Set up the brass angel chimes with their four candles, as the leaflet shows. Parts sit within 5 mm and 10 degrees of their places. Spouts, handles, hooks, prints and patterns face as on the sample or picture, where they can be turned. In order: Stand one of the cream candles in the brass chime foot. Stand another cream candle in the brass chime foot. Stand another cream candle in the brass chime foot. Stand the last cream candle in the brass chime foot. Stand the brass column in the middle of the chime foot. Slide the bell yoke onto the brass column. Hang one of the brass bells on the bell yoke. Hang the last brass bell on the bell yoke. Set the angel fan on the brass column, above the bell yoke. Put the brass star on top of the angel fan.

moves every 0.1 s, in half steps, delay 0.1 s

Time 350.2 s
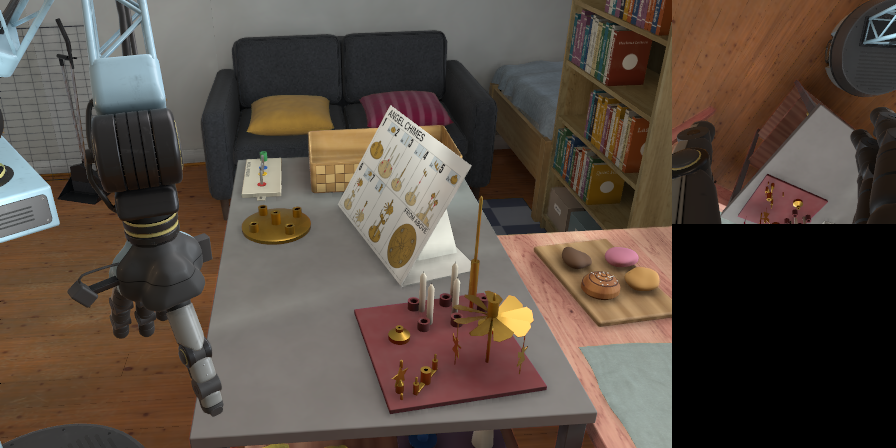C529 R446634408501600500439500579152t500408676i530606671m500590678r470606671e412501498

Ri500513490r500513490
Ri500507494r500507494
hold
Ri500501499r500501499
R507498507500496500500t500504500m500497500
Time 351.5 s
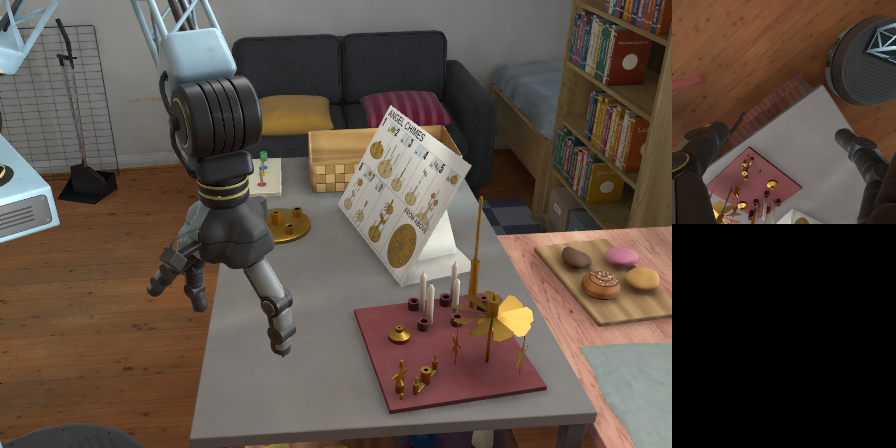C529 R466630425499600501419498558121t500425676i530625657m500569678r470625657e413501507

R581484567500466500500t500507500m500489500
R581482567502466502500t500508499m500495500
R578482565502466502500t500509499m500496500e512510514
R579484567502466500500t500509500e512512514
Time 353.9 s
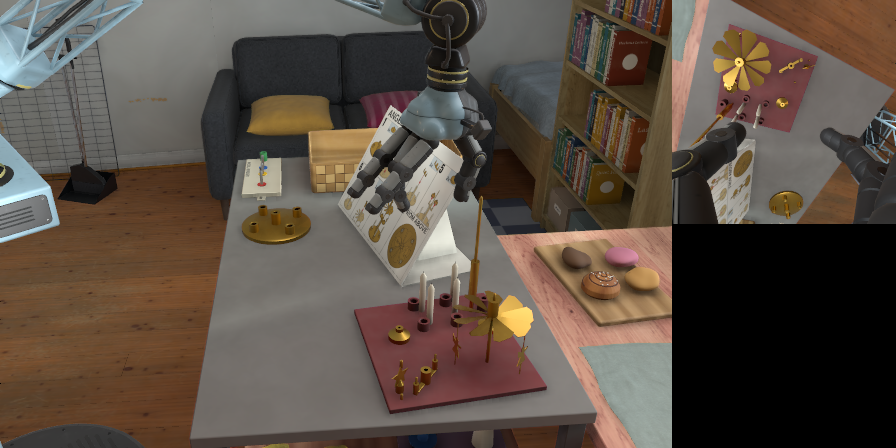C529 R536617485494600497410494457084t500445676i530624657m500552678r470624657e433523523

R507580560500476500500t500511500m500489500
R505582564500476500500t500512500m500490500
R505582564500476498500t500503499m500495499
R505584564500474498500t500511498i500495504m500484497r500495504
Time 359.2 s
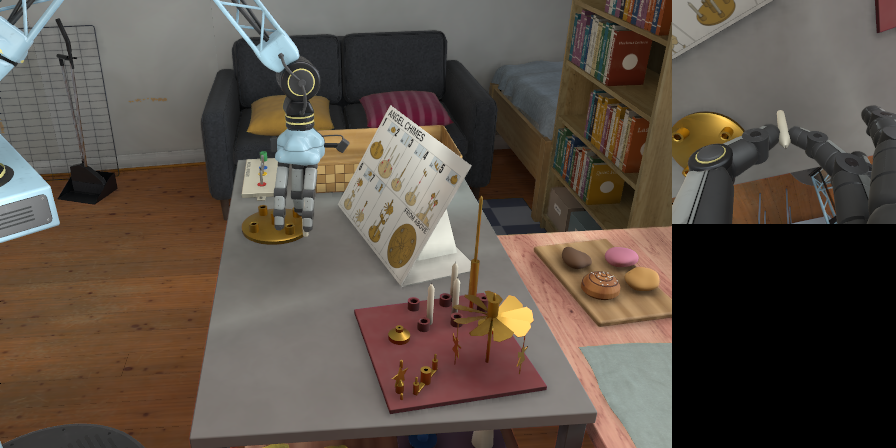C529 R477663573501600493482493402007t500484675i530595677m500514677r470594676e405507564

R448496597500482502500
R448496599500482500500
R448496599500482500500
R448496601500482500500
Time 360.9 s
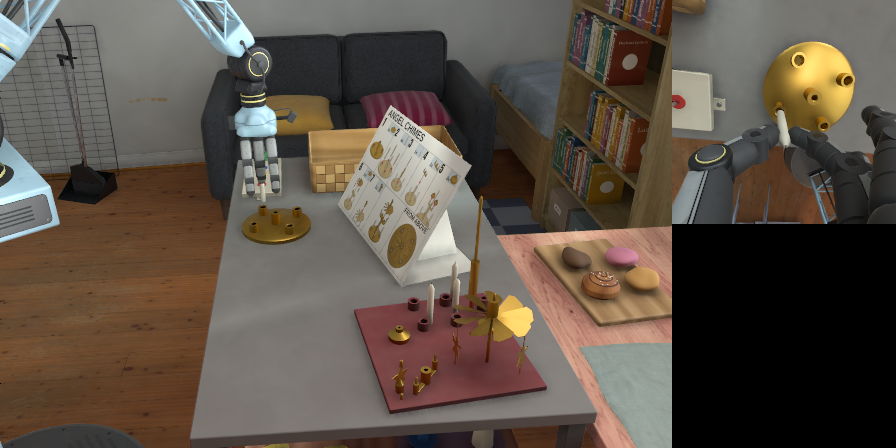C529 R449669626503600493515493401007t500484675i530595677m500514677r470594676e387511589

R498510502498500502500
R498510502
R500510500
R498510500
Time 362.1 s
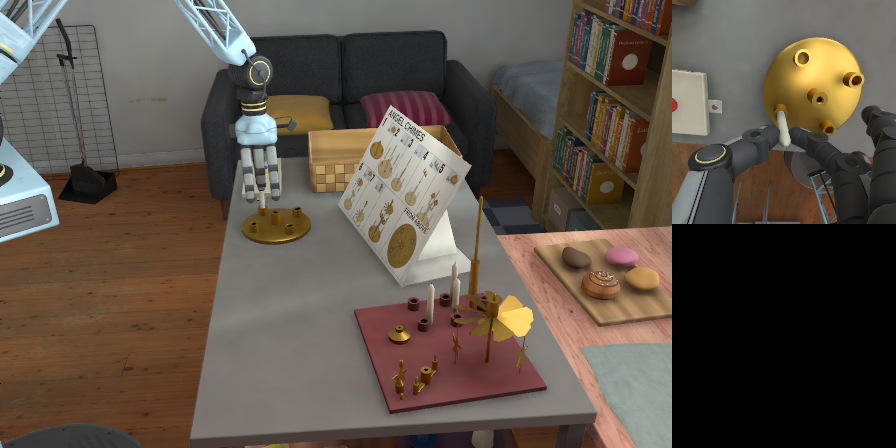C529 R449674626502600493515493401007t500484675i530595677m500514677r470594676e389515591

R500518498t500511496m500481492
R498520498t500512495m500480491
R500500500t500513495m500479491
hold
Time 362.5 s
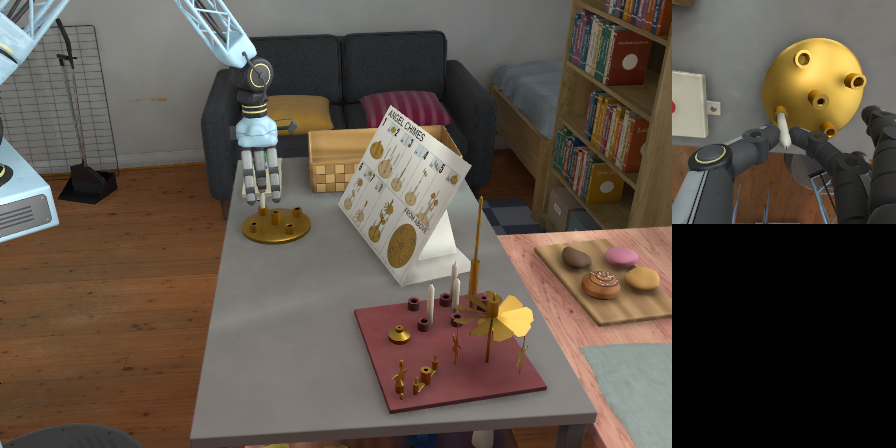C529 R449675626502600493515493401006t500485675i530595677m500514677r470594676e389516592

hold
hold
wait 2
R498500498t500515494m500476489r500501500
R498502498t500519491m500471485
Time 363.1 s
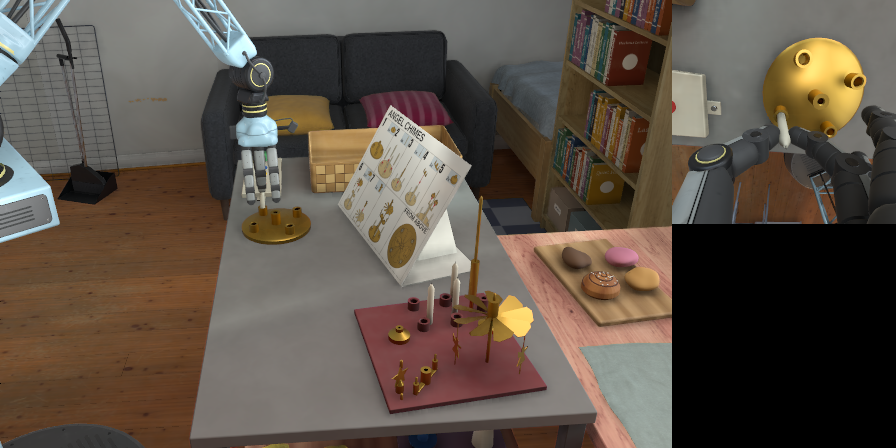C529 R449675626502600493515492401006t500484675i530595677m500514677r470594676e389516592

R498506498m500470484
R500510500
R500514500r500499500
R500516498
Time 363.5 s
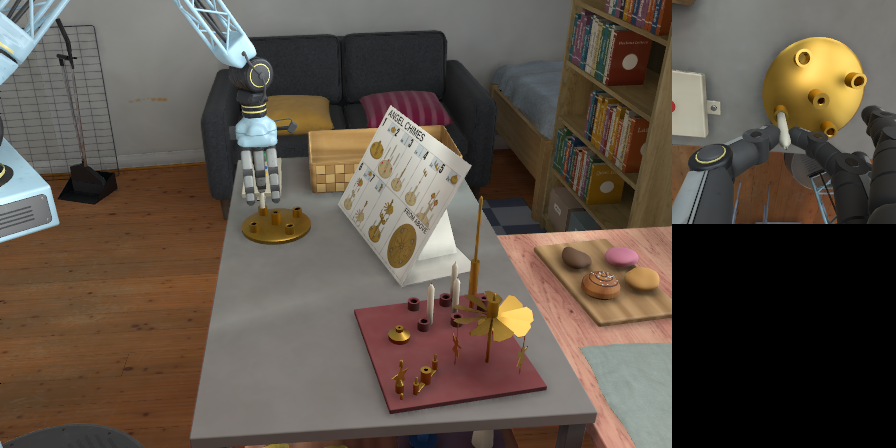C529 R449675626502600493515493401006t500485675i530595677m500514677r470595676e389516592

R500520498
hold
hold
hold
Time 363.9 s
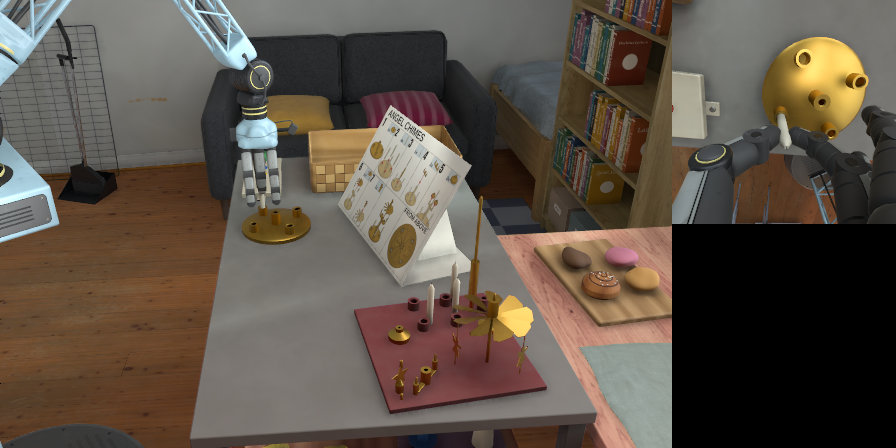C529 R449677626502600493515493401005t500485674i530595677m500514677r470594676e390516592

hold
R498516498
R498518498
R498522500
R500522500
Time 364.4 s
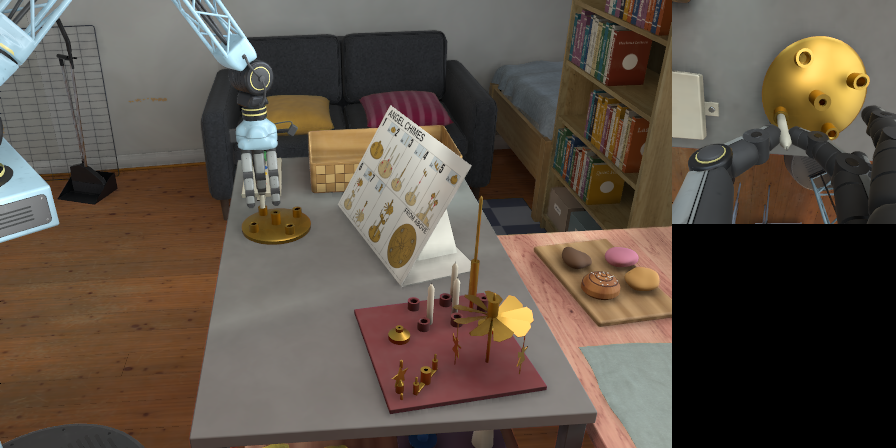C529 R448677626502600493515493401005t500485674i530595677m500514677r470594676e390517593

R500522500
R500522498
hold
hold
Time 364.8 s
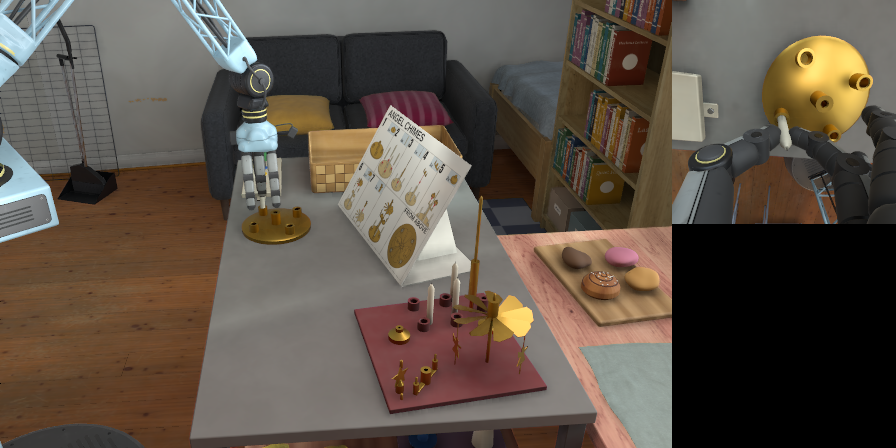C529 R449679626502600493515493401005t500486674i530595677m500514676r470594676e390518593

hold
hold
hold
hold
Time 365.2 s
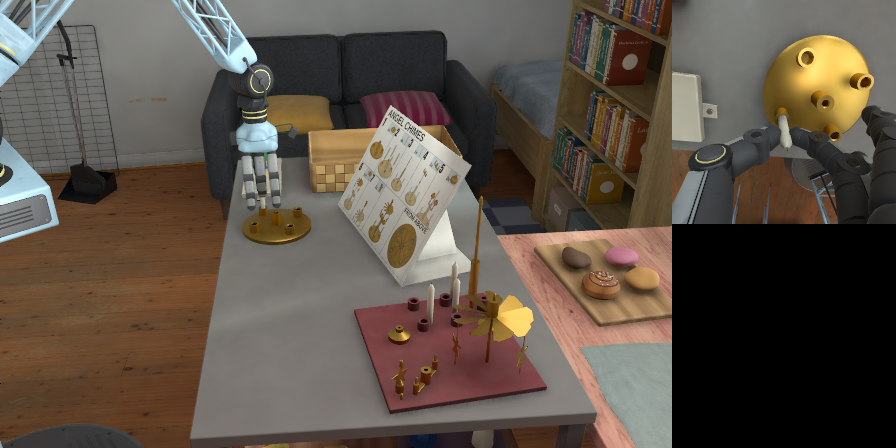C529 R449679626502600493515493401005t500486674i530595677m500514676r470594676e390518593

hold
hold
hold
hold
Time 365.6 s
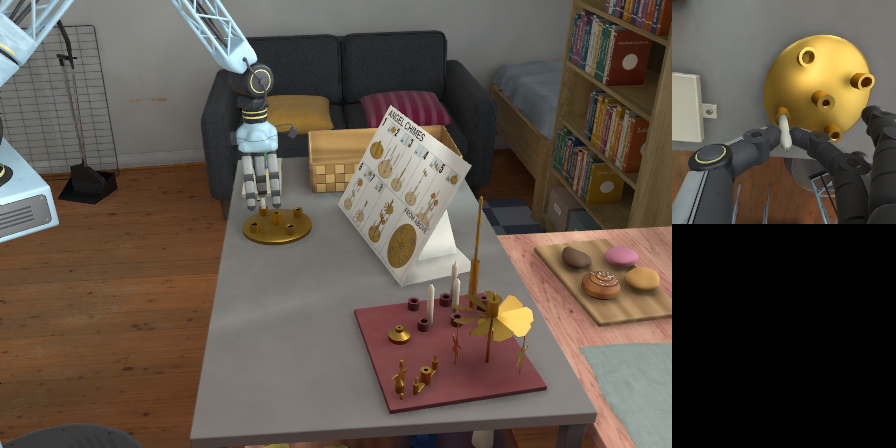C529 R449679626502600493515492401005t500486674i530595677m500514676r470594676e390518593

hold
hold
hold
hold
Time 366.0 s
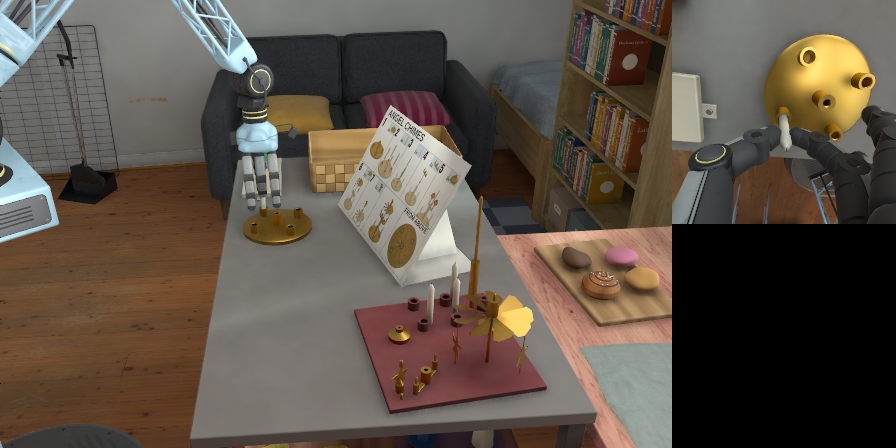C529 R449679626502600493515492401005t500486674i530595677m500514676r470594676e390518593

hold
hold
hold
hold
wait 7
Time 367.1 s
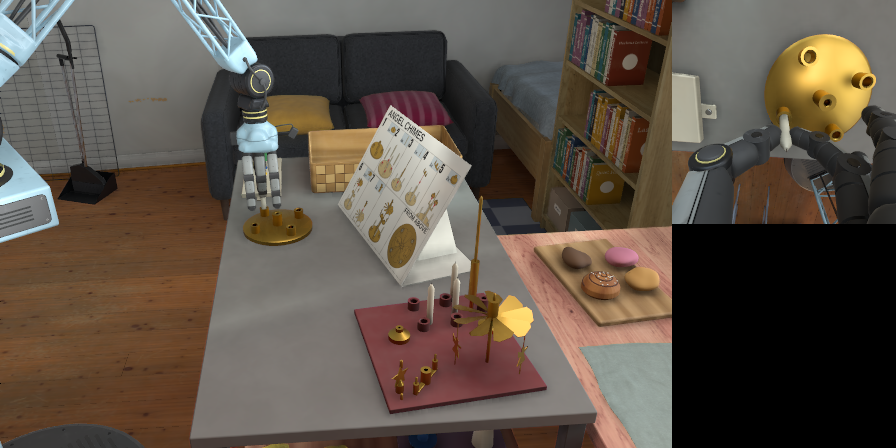C529 R449679626502600493515492401005t500486674i530595677m500515676r470594676e390518593

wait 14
R496518503t500511496m500481493
R496516503t500502499m500496499
R496514503t500499500m500499500
Rm500499500
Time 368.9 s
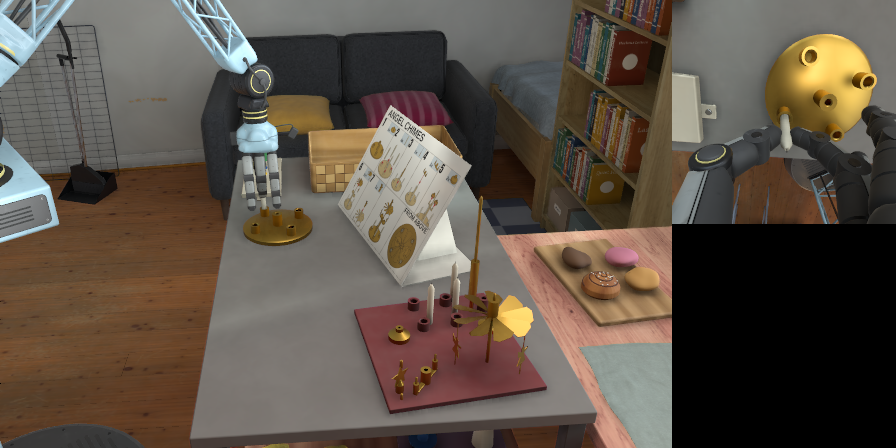C529 R449679626502600493515492401007t500486674i530595677m500516676r470594676e390518593

Rt500498500m500499499
R498500502
R500486502500498500500t500495500m500502499
R502464498500494500500t500490501i500514493m500508500r500514493
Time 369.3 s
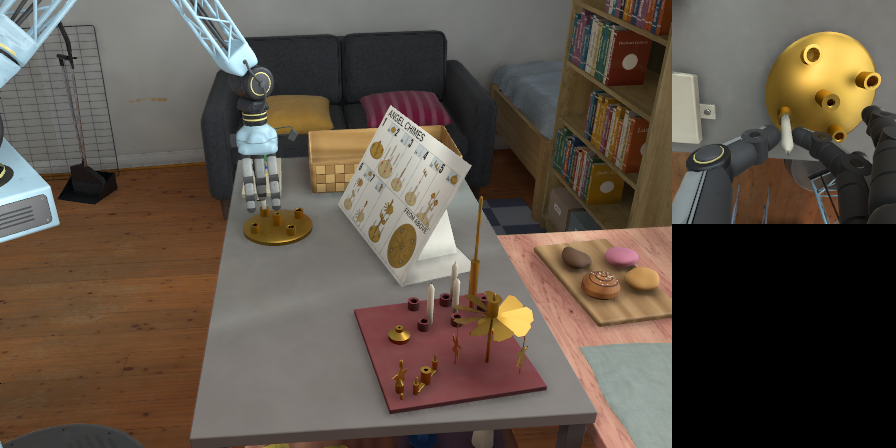C529 R448680626502600493515492402011t500484674i530595677m500518677r470594676e390518593

R513438482500484502500t500486502i500519490m500514501r500517491
R527424464501472504500t500485502i500516490m500515502r500517490
R542434441499466504500t500488501i500511492m500509501r500516489
R553450423499466504500t500492500i500510492r500513490
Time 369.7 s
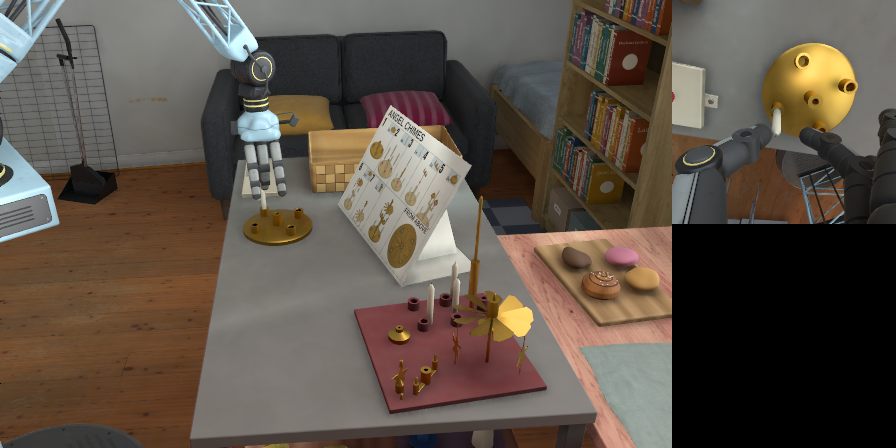C529 R451669622502600493527493404036t500472675i530611668m500531677r470610668e390511586

R562464414499468504500i500510492r500509492
R566472409499470504500i500508494r500505496
R564476410498470502500e541488433
R564476410498470502500r500501499
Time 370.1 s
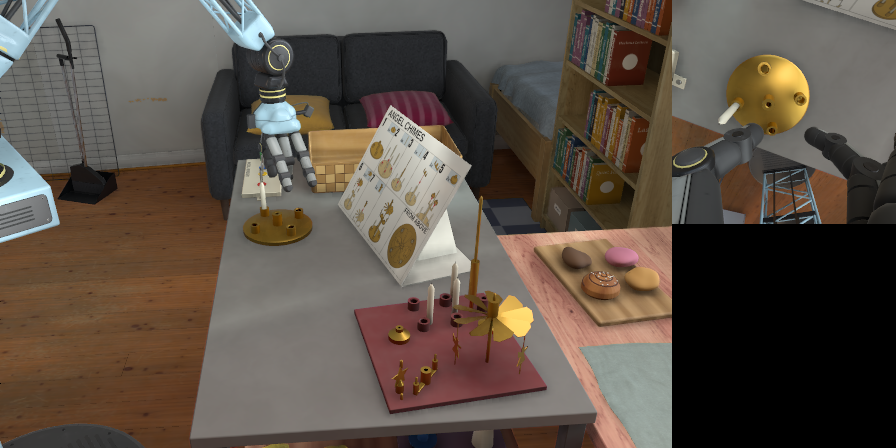C529 R464660604501600492550493414047t500464676i530623658m500534678r470623658e396505573

R566476409498472502500
R566478409498472502500r500501499
R564478412498470502500i500502498r500504496
R566476411498470502500
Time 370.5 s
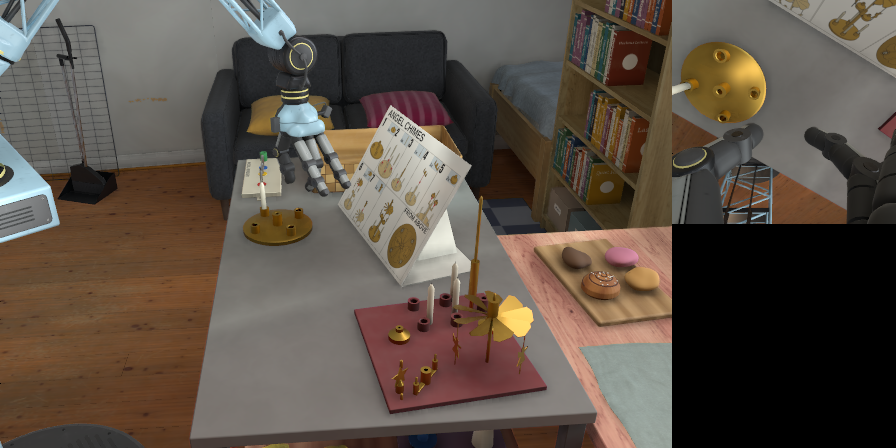C529 R477655585501600491568493427047t500464676i530623658m500534678r470621660e404503559

R572476415498470502500
R575478420498470502500r500503498
R582476425496470501500
R585476431496470501500
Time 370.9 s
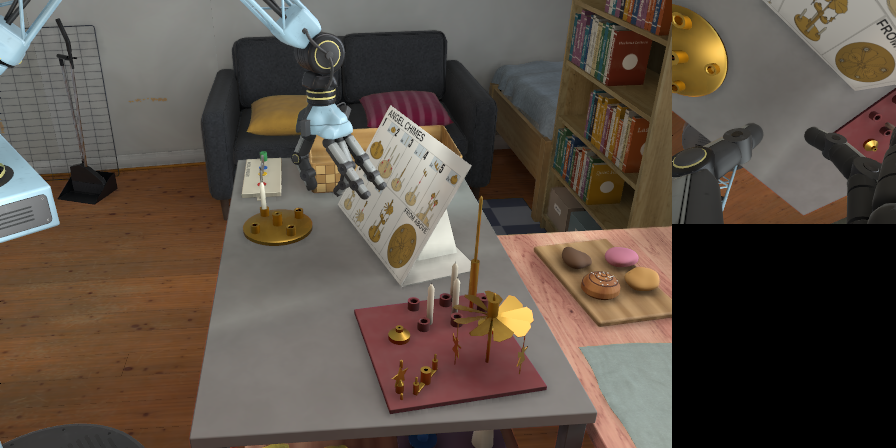C529 R493650567502600490583493445047t500464676i530623659m500534678r470623659e411504547

R590478436498470500500e542524453
R594478440498470500500e544528453
R595478442498472500500e542532457
R593478444498472500500
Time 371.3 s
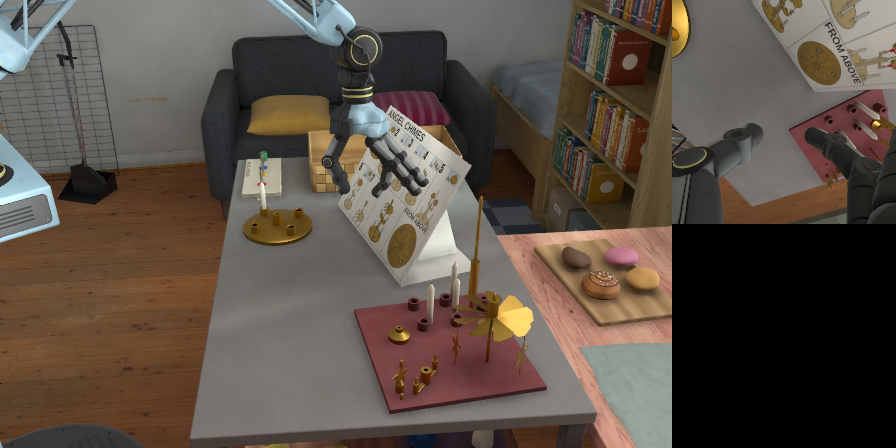C529 R512644552503599489593493465047t500464676i530623659m500534678r470624657e419509537

R593478442498470498500
R594478440496470499500
R595478442496470499500
R593484444498470498500
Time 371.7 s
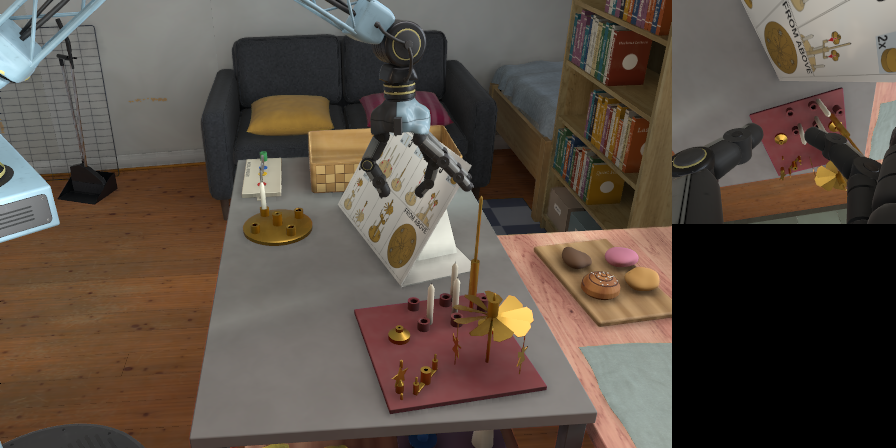C529 R532639540505599487599493487047t500464676i530623659m500534678r470625657e429518529

R585502445498466498500
R576526452498464498500
R554560468496464499500
R532588481495466497500
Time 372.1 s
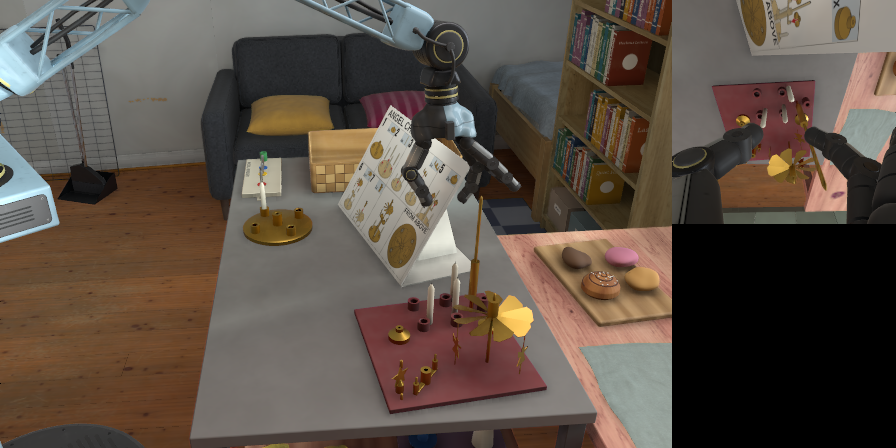C529 R551639528508599487599493512047t500464676i530623659m500534678r470625657e438531522

R513600492497468496500
R502598498497472496500
R496580503498480498500
R497552505500486498500e509518493
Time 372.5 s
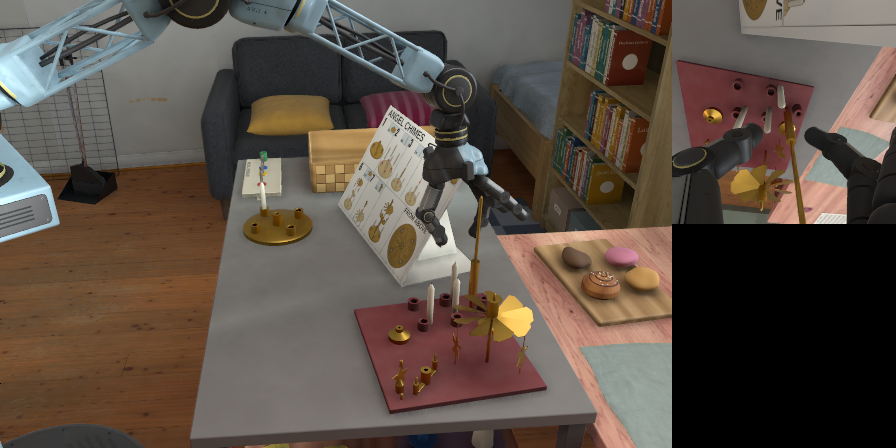C529 R555659525512598487593493535047t500464676i530623659m500534678r470625657e444542519

R498524502e503506492
R498506498500498498500e501500496
hold
hold
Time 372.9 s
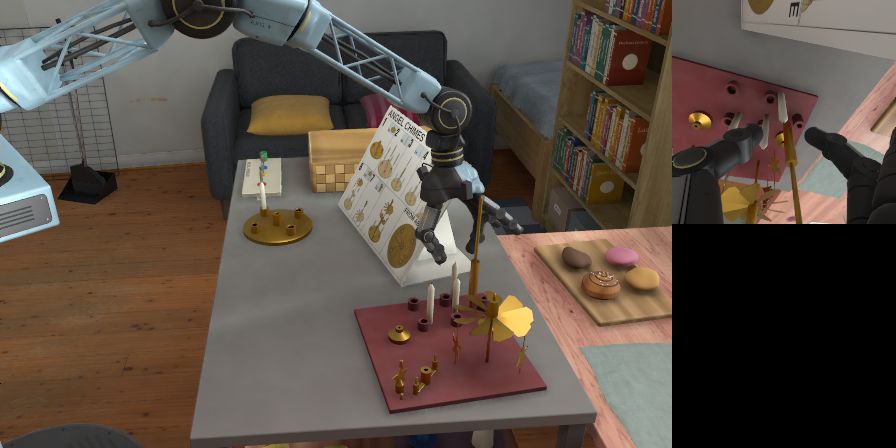C529 R555666525513598487591493541047t500464676i530623659m500534678r470625657e446544518

R502512500t500501500i500502498m500499500
R502524500t500505500m500495500
R500540502t500508500m500492500
R500546500t500510500m500490500
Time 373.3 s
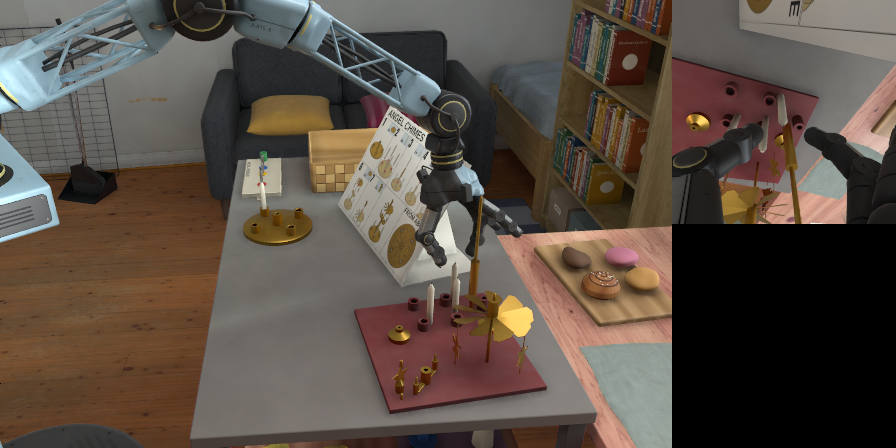C529 R555669526514598487591493541045t500465676i530622659m500533678r470625657e446546518

R500542500t500511500m500489500
R500530502t500511500m500489500
R498514502t500511500m500490500
R500504500t500505499i500502498m500492498r500498502
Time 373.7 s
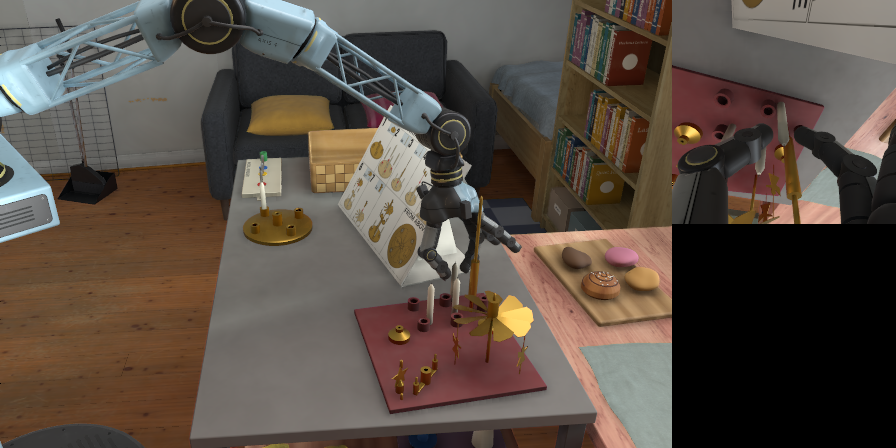C529 R556677526513598487591493541020t500477676i530622660m500520678r470625657e448551519

Rt500500501i500503497m500499500r500501500
Rt500502499m500497499r500500501
Rt500510497i500500499m500487495r500496503
Rt500517493i500497503m500476489r500493506
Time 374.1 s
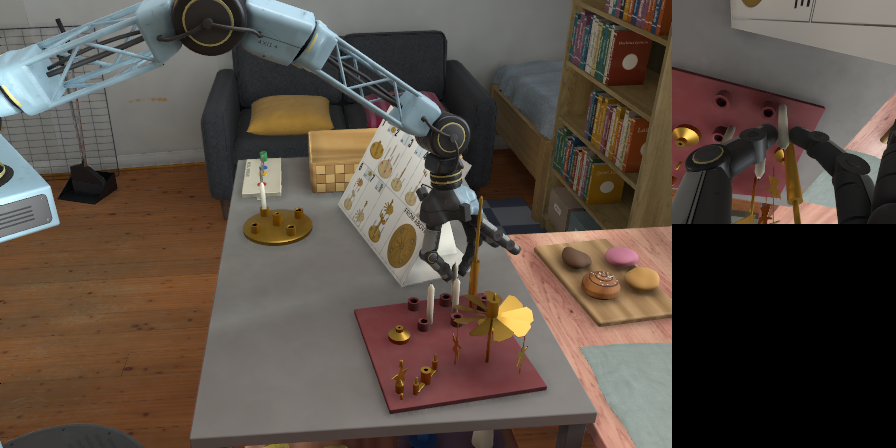C529 R556678526514598487591493541011t500481676i530621660m500515678r470625657e448551519

Rt500518492i500494505m500473487r500492506
Rt500516493i500493505m500474488r500492506
Rt500515494i500493505m500477489r500492506
Rt500514494i500494504m500478490r500492505
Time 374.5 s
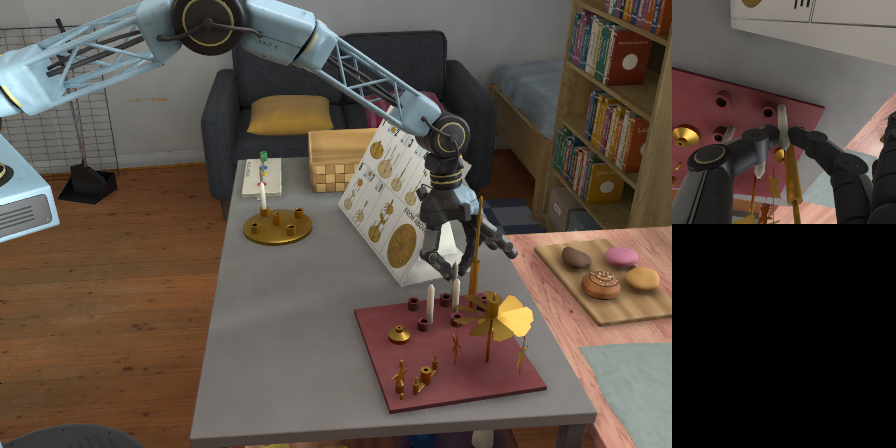C529 R556678526514598487591493541006t500484675i530615666m500513677r470615664e448551519

R498496500t500513495i500494504m500479491r500492505
R500484500i500494504m500480491r500492505
R500470500t500512495i500495503m500481491r500492505
R500460500r500492505
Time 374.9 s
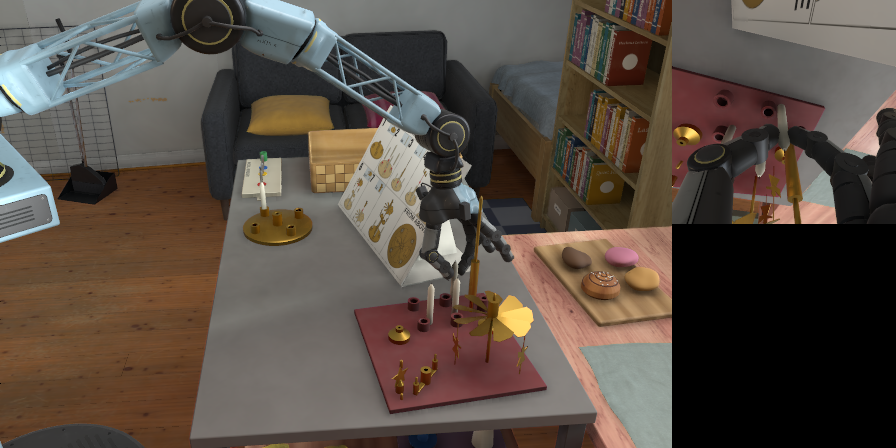C529 R556676526514598487591493541007t500483675i530607671m500513677r470606671e448550519

R498452500i500498501m500482492r500493503
R500430500t500511496i500497501r500496502
R500412500
R500396500i500497501r500498501
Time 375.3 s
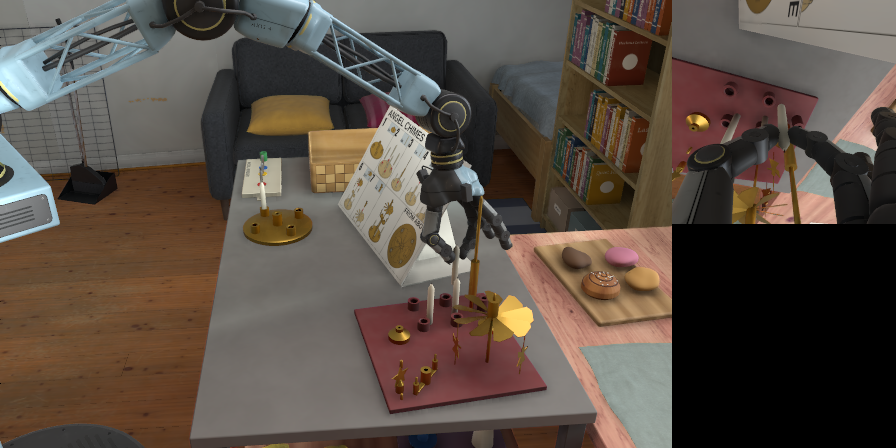C529 R556665526514598487591493541007t500483675i530602673m500513677r470597675e445544518

R500392500i500495502m500483492
R500388500i500495502
R496388503t500511496i500495502m500483493
R475398510r500499500e465442495
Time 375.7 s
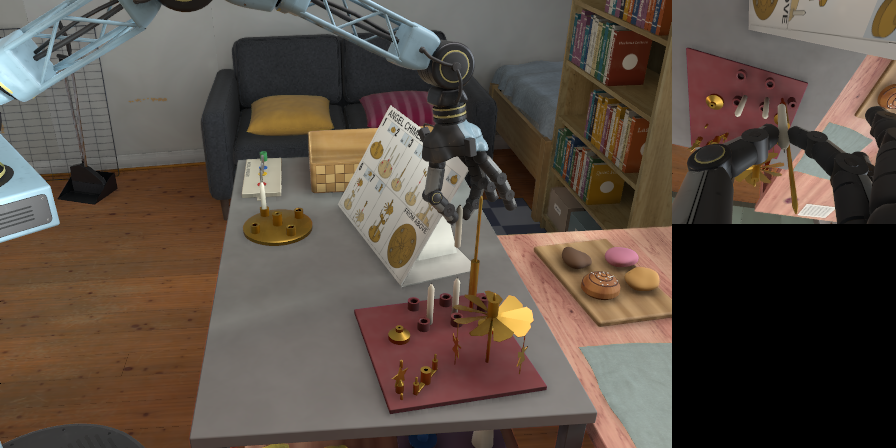C529 R555643526514598487591492541007t500483675i530597675m500513677r470595676e440533518

R450416519
R423458529
R407498540500500502500
R401526543t500510496m500484493
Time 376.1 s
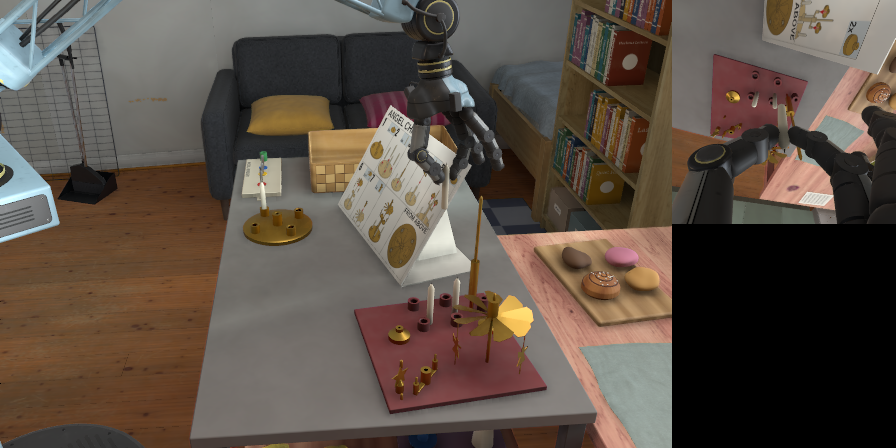C529 R545626530514598487591492541007t500483675i530595676m500513677r470594676e430518518

R401534541t500509496m500485493
R401536539
R401536541
R401536541
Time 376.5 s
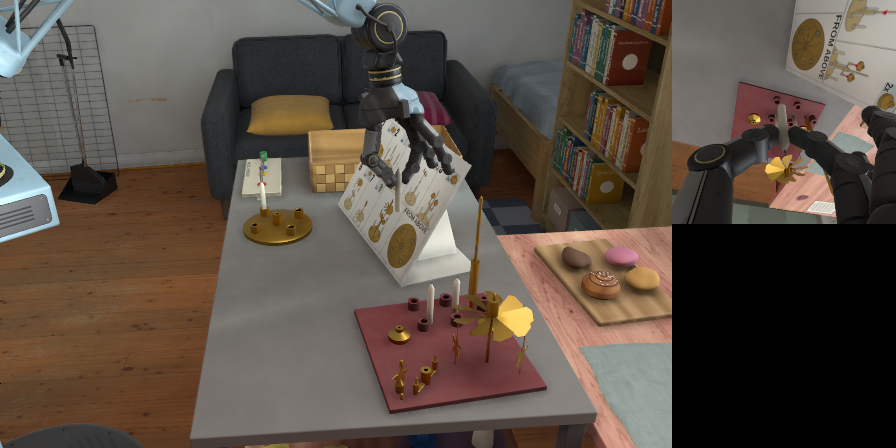C529 R524632538514598487591492541007t500483675i530594676m500513677r470594676e419506523

R401536541t500511496m500483493e464470519
R403536543e467474521
R406538548m500483492e470480529
R409538554e475486534
